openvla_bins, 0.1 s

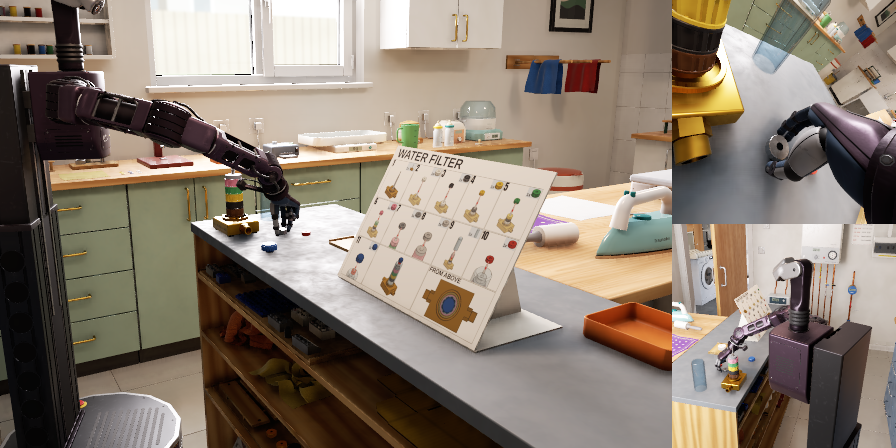R -143 14 1646, 0 97 24, 35 -22 91, 38, tips 12 14 104, 20 65 105, 5 65 105, -9 34 50, -19 34 46. Base. Camera 419, -1 -97 -24

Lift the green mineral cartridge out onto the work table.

128 122 126 129 128 128 136 128 127 128 128 129 128 128 129 128 128 127 129 128 128 128 128 128 128
